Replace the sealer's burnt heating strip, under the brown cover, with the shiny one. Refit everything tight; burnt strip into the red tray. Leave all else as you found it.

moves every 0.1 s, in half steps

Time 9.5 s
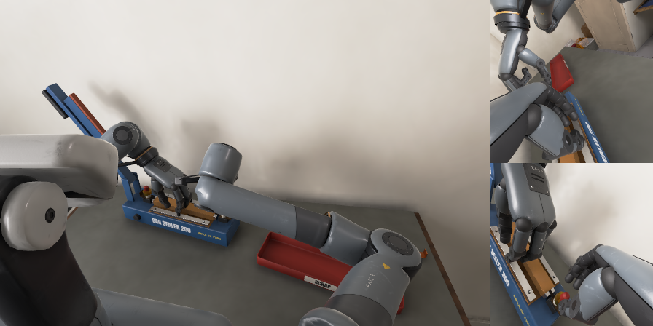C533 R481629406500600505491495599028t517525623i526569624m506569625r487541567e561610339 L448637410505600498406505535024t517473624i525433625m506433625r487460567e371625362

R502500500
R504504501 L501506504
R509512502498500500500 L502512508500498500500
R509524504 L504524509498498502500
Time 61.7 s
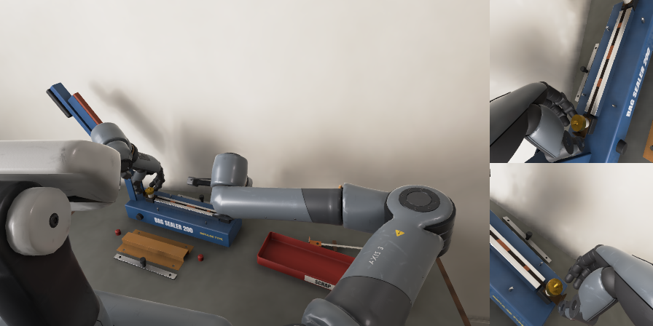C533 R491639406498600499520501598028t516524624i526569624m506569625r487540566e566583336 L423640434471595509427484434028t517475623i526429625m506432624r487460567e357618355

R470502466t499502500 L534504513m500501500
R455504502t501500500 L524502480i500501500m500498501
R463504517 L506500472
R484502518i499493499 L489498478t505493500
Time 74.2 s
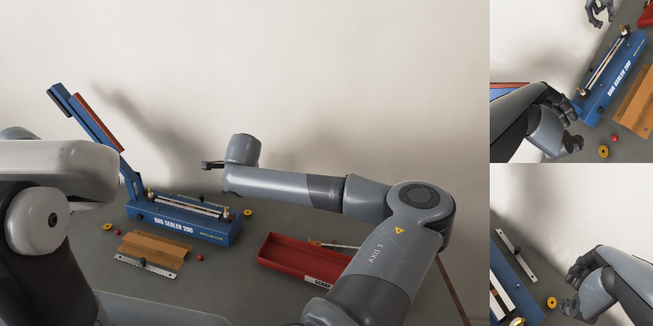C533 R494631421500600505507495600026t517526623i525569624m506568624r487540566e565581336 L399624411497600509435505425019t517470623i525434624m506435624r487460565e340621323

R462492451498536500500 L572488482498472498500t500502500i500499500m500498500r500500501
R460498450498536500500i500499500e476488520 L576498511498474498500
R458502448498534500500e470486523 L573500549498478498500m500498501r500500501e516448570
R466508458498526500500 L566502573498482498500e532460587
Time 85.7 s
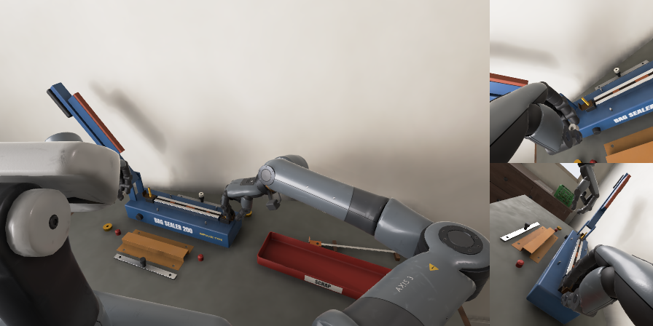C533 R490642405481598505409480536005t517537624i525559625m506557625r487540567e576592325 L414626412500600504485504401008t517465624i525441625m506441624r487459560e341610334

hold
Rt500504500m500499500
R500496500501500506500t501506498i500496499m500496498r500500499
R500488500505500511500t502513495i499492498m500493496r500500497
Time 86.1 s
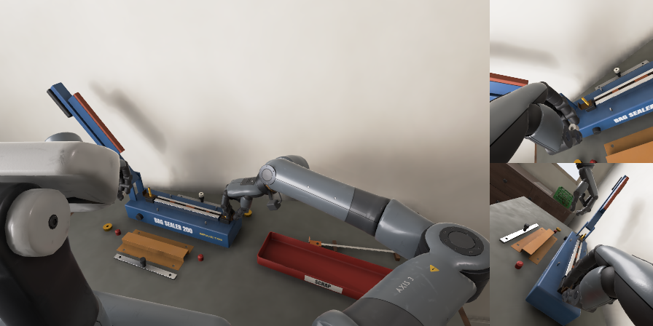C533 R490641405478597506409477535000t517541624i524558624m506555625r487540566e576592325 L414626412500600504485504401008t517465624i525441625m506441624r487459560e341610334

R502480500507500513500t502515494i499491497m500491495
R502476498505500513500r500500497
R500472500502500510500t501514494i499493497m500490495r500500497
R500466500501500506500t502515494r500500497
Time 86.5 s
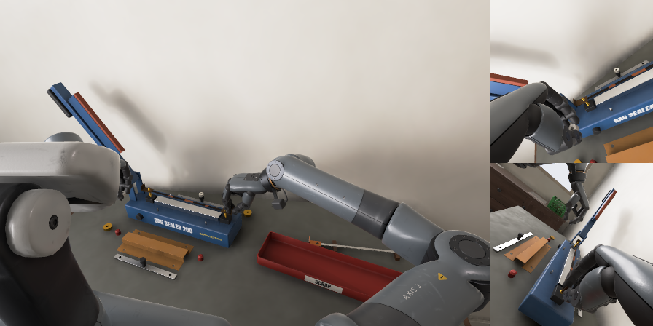C533 R490636405471595509411469535000t517542623i524556624m506554625r487540562e578594323 L414626412500600504485504401008t517465624i525441625m506441624r487459560e341610334

R500460500m500490495r500500497
R500456500r500500497
R500460500t502516494i499492498m500489495 Lt499495499
R500468500t502516493i499492497m500490495r500501497
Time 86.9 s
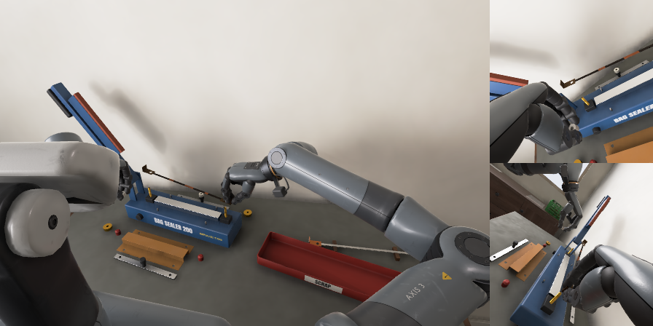C533 R490627405470595509412469535000t517542623i524556624m506553624r487541559e578591322 L414626412500600504485504401008t517465624i525441625m506441624r487459560e341610334

R500482500t502517493
hold
Rr500501499 Lt501497498m500502499
hold
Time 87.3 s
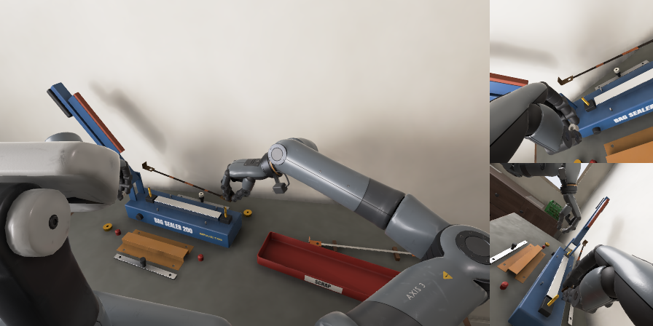C533 R490626405470595509412469535000t517542623i524556624m506553624r487542557e578590322 L414626412500600504485504401009t516465623i525441625m506440624r487459560e341610334

Lr500500501
Re500518502 Lt501496499
Re501538504
Re498554502 Le500500500
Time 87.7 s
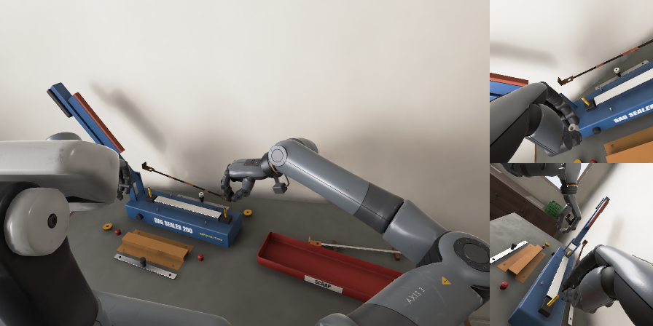C533 R490626405470595509412469535000t517542623i524556624m506553624r487542557e578594322 L414626412500600504485504401009t517466623i525441625m506441624r487459561e341609334

Re493564506
R500500500e489566507
Re489558505
hold
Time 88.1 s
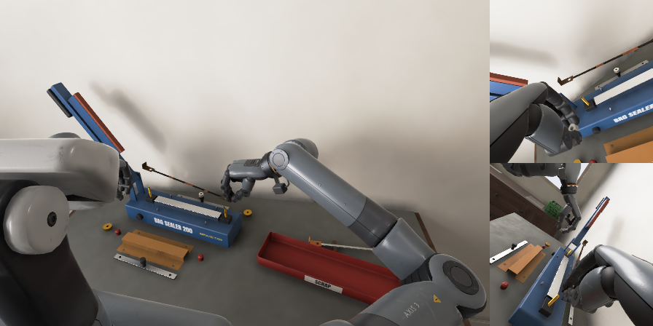C533 R490626405470595509412469535000t517542623i524556624m506553624r487542557e576608323 L414626412500600504485504401009t517466623i525441625m506441624r487459561e341609334

hold
hold
R509498494
R524500486
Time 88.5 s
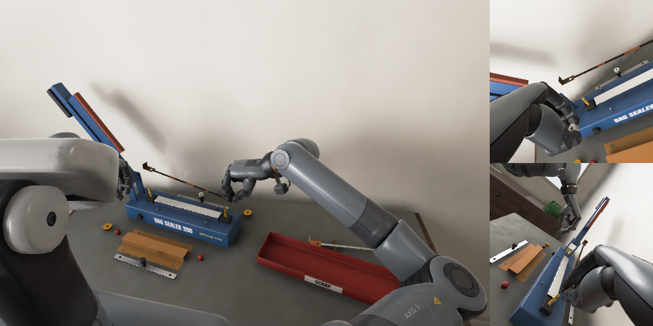C533 R491625404470595509412469535000t517542623i524556624m506553624r487542557e576608323 L414626412500600504485504401009t517466623i525441625m506441624r487459561e341609334

R546500475502500498500
R564500465
R581500457500498498500
R588502454499498496500
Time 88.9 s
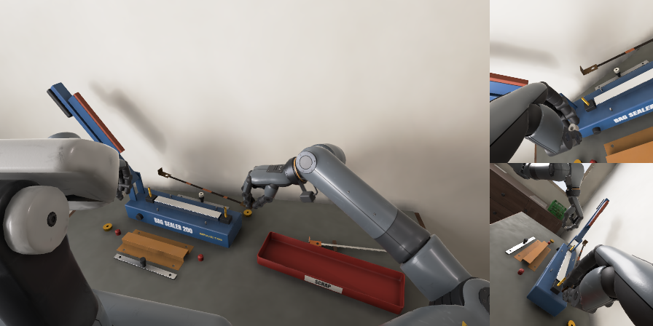C533 R506626397472595510411470534000t517542623i524556624m506553624r487542557e582607312 L414626412500600504485504401009t517466623i525441625m506441624r487459561e341609334

R592502453
R592500453499498496500
R591500451
R593502450499498496500e514464425
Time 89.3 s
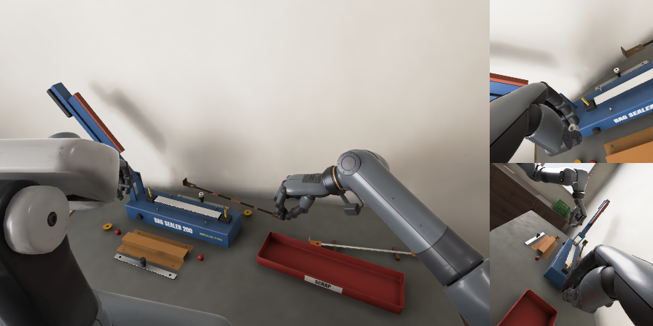C533 R526626386474596510410472533000t517542623i524556624m506553624r487542557e587603296 L414626412500600504485504401009t517466623i525441625m506441624r487459561e341609334

R593502450
R593500450499498496500
R593502450t501517493r500501500
R594502452497500497500e494450446
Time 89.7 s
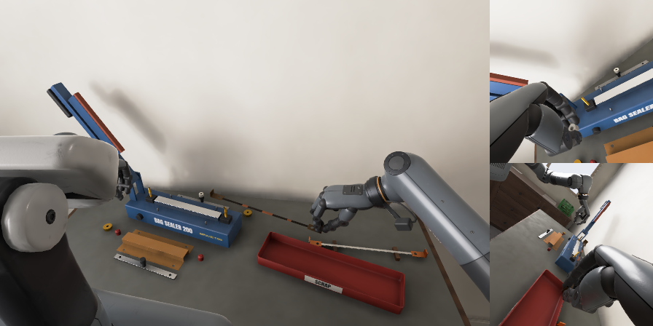C533 R546626376476596510409474532000t517542623i524556624m506553624r486543557e589594281 L414626412500600504485504401009t517466623i525441625m506441624r487459561e341609333

R592502453497500497500e492458457
R592500453499498496500e495498460
R593502450499498496500e498526464
R595508450499500496500e500530471
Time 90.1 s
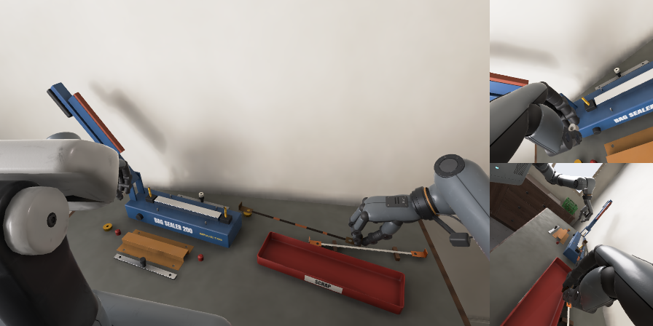C533 R566627366479597510408476532000t517542623i524556624m506553625r486543557e588592272 L414626412500600504485504401009t517466623i525441625m506441624r487459561e341609334

R588524454499500496500e499526476
R573546459e497522478
R548566475498498498500e499526488 Le500502502
R522572489e502528498
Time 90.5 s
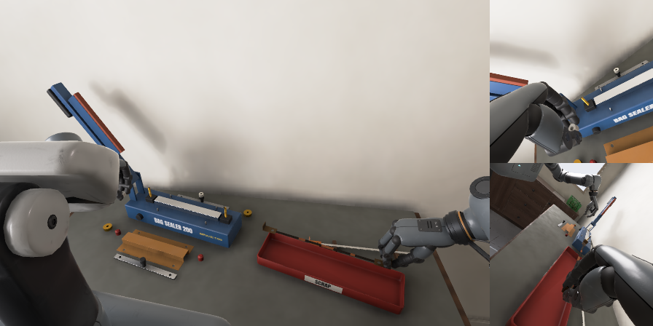C533 R579637359480597510408478531000t517542623i524556624m506553625r486543557e587597267 L414626412500600504485504401009t517466623i525441625m506441624r487459561e341610334

R505558497500500498500e501520496
R500538500e500510498 Le500502500
R500516500
R500504500
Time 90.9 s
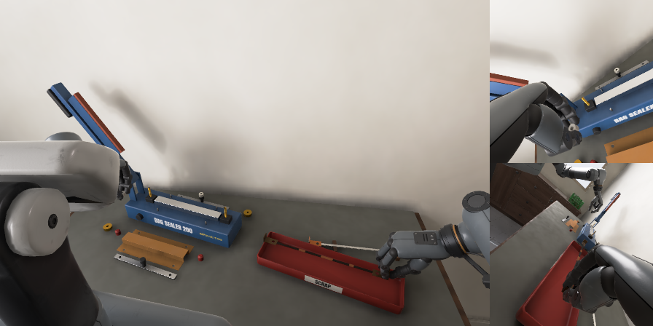C533 R580644359480598510407478531000t517542623i524556624m506553624r486543557e587600267 L414626412500600504485504401009t517466623i525441625m506441624r487459561e341610334

hold
hold
R505508503
R512520506498500500500
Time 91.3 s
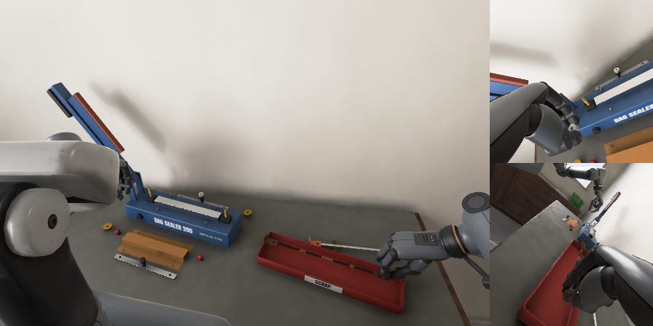C533 R580646360480598510407478531000t517542623i524556624m506553625r486543557e587601267 L414626412500600504485504401009t517466623i525441625m506441624r487459561e341610334

R512536506
R505548505500500498500
R500548502499500494500
R498538500495500489500
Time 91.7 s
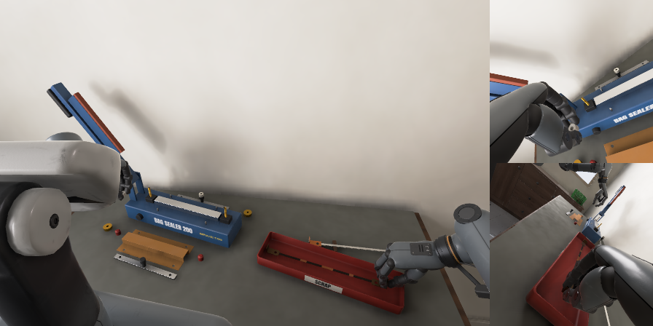C533 R581655360483598508407481532000t517542623i524556624m506553625r486543557e587605269 L414626412500600504485504401009t517466623i525441625m506441624r487459561e341610334

R496526501492500483500e501486506
R496520501491500479500e503474503
R498510500495500485500 Le500500500
hold
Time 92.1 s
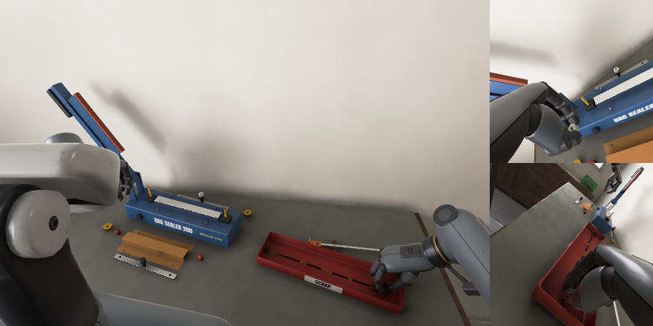C533 R581658361494600503405494532000t517541623i524556624m506553624r486543557e588601270 L414626412500600504485504401009t517466623i525441625m506441624r487459561e341610334

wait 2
R500500500t501513495i500493497m500494497
Rt500504498i500498499m500498499
Rt500499500i500501500m500501500
Rt500499500i500502500m500502500
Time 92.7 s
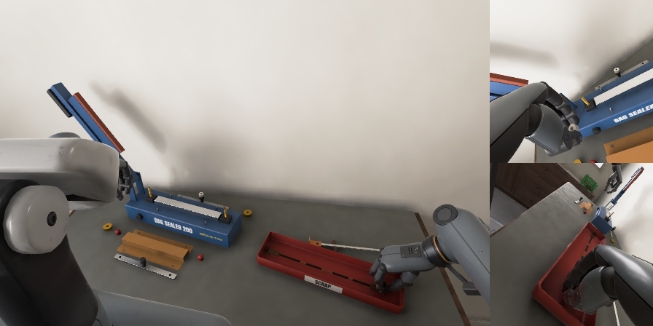C533 R581659360494600503406493532000t517539623i524556624m506554624r486543557e588601270 L414626412500600504485504401009t517466623i525441625m506441624r487459561e341609334

Rt500499500i500502500m500502500
Rt500498500i500502500m500502500
Ri500502500m500502500
Ri500501500
R500498500t500498500m500503500r500498504
R500488500t500497500r500497506
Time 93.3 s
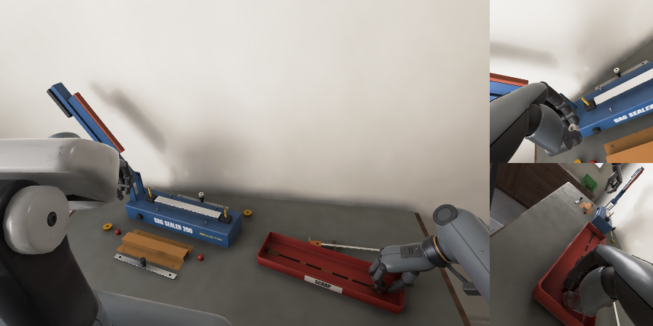C533 R581659360494600503406494532005t517537623i525559624m506557624r486543557e588601270 L414626412500600504485504401009t517466623i525441625m506441624r487459561e341609334

R500472500r500498507
R498450500r500499506
R498434500
R500442500
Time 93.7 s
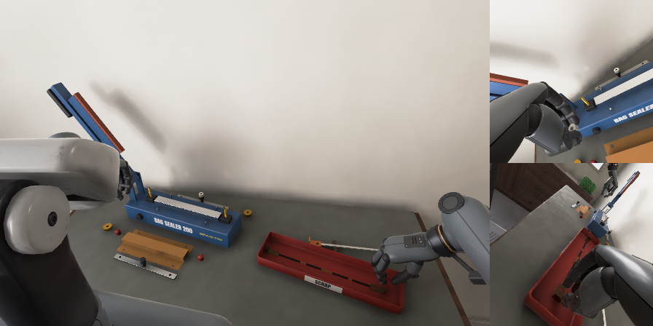C533 R581649361494600503405494532008t517535623i525559624m506559624r487540565e588597270 L414626412500600504485504401009t517466623i525441625m506441624r487459561e341609334

R502462500i500500501r500500501
R500482500r500500501
R500494500
hold
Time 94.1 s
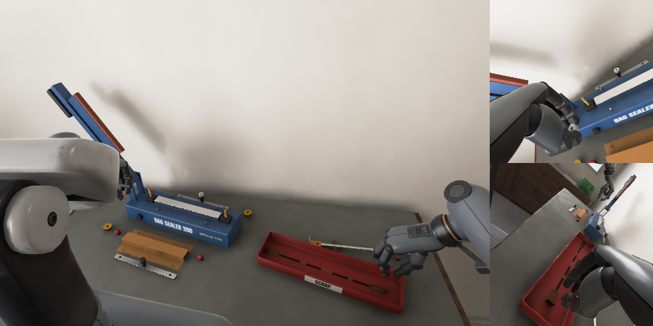C533 R581644361494600503405494532008t517535623i525559625m506559624r487540567e588595270 L414626412500600504485504401009t517466623i525441625m506441624r487459561e341609334

hold
Rt500497500i500503499m500503500
Rt500495500i500505499m500505500
Ri500505500
hold
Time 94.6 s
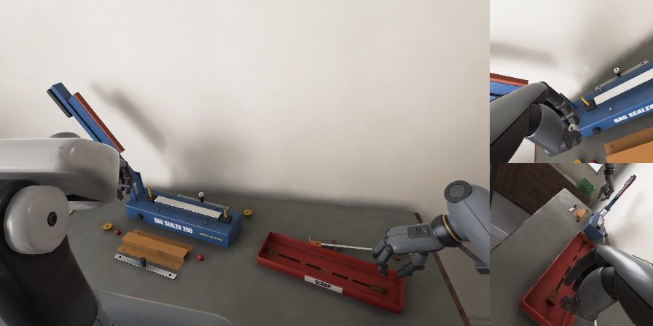C533 R581644361494600503405494532017t517530623i525564624m506564624r487540567e588595270 L414626412500600504485504401009t517466623i525441625m506441624r487459561e341609334

R500500502t500501500i500499500m500499500
R507502505502498502500t501505499i500499499
R519504510504496501500t500501500i500498500
R536508523509494502500t501505499i500498500m500498499r500500499
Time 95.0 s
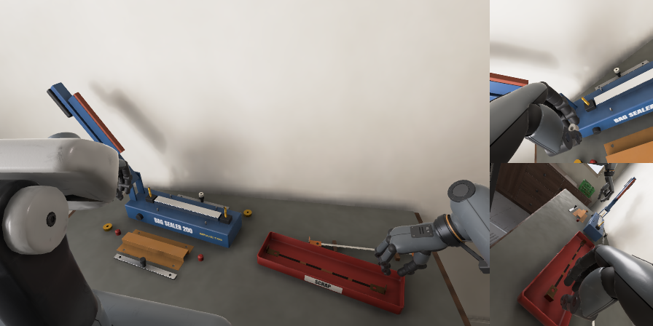C533 R584644362493600505405492530013t517533623i525563624m506562624r487540567e588597271 L414626412500600504485504401009t517466623i525441625m506441624r487459561e341609334

R549510536513492503500t501511497i500495499m500495498r500500497
R563514545517490504500t500498501i500500501m500500501r500500501
R573518549519488504500m500501501r500500501
R575520551519488504500i500502501
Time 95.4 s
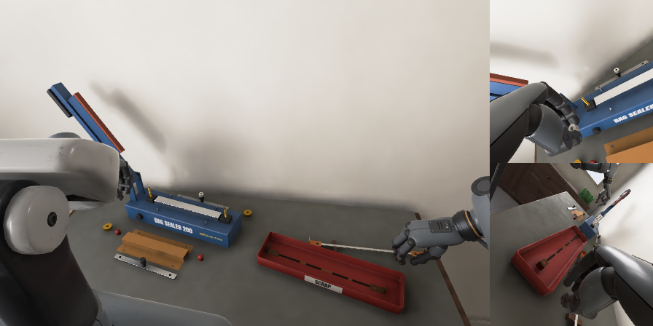C533 R598648373488598517403485521012t517533623i525562625m506561624r487540567e588607283 L414626412500600504485504401009t517466623i525441625m506441624r487459561e341609334

R575518551519488502500m500501500
R568516546517488502500t500499500
R558514540515490501500
R541508528510494500500
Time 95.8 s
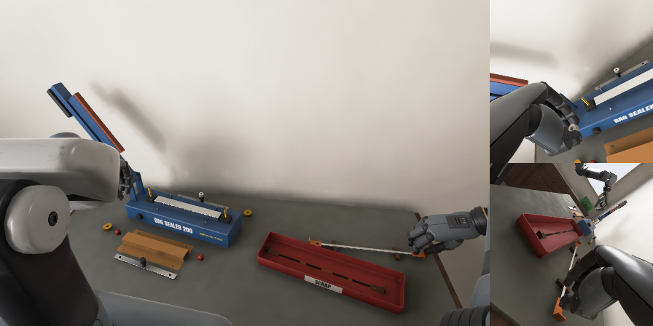C533 R611651383484595528403480511014t517531624i525562625m506562624r487540567e584611305 L414626412500600504485504401009t517466623i525441625m506441624r487459561e341609334

R524504515506496499500
R512502506
hold
hold
hold
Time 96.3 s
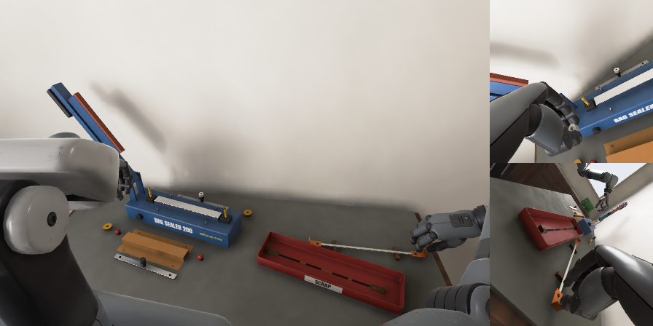C533 R613651384484594529402480509014t517531624i525562625m506562624r487540567e582609312 L414626412500600504485504401009t517466623i525441625m506441624r487459561e341609334

R503500495 L502500502 B500500501
R504500491500502500500 L506500501500502500500 B501500504
R507500486 L508500498 B502500509
R507500484500502500500 L510500498500502500500 B502500514
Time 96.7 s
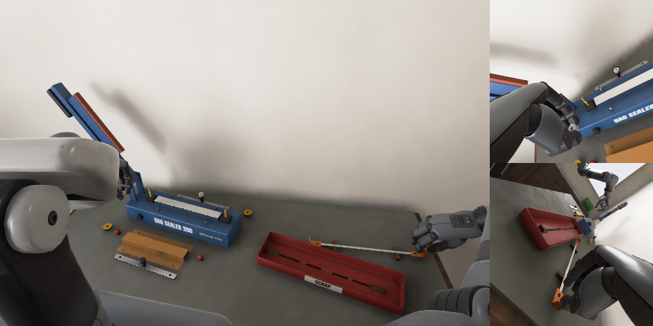C533 R613651384484594529402480509014t517531624i525562625m506562624r487540567e582609312 L414626412500600504485504401009t517466623i525441625m506441624r487459561e341609334

R508498482500502500500 L512500499500504500500 B502500518
R512498473500504500500 L516500498 B503500520
R516500464500506500500 L522500499500504498500 B504500521
R523500458500506502500 L530500504500506498500e511512522 B504500520
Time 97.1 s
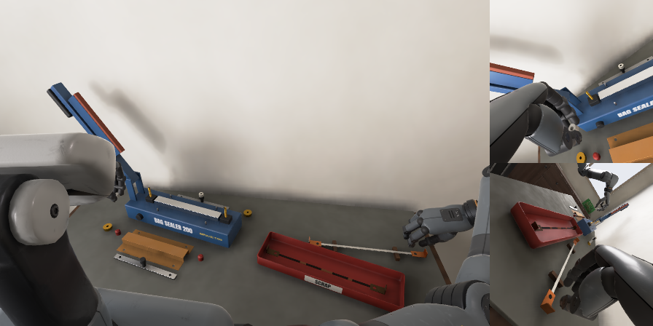C533 R610651389483594529402481506014t517531624i525562625m506562624r487540567e583610314 L410626410500600504489504401009t517466623i525441625m506441624r487459561e339609330

R525500457500506502500 L532498505500508500500 B503500518
R525500457500508500500 L532498505500508500500 B502500515
R524500460500506500500 L528500504500506500500 B502500512
R521500465500504500500 L524500505502506500500 B501500508
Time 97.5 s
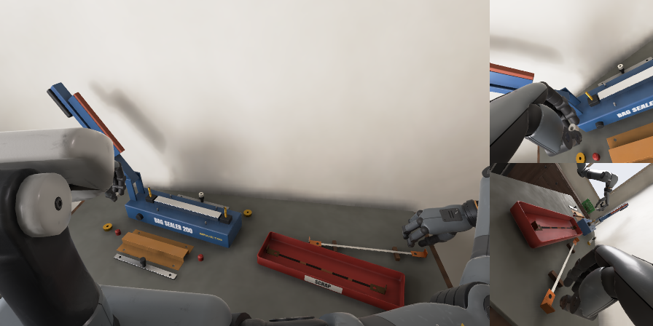C533 R610651388483594529402480506014t517531624i525562625m506562624r487540567e584610313 L411626411500600503488503401009t517466623i525441625m506441624r487459561e339610332

R517500474500504500500 L520500508
R514500478500504500500e508490480 L518500506500504500500
R511498483500504500500 L515498503
R508500490 L511498502500502500500e504494509
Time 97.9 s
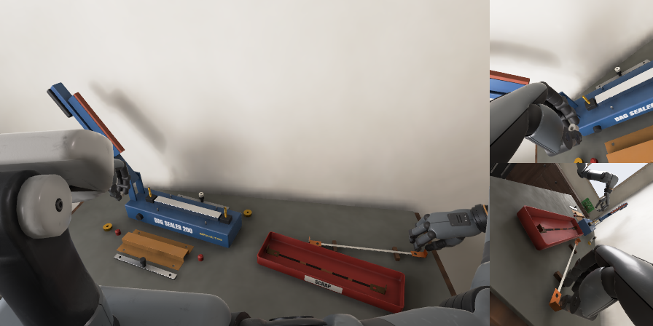C533 R613651385484594529402480509014t517531624i525562625m506562624r487540567e585608309 L414626412500600504486504401009t517466623i525441625m506441624r487459561e341611335

R505500495 Le500492502
hold
hold
L500500500
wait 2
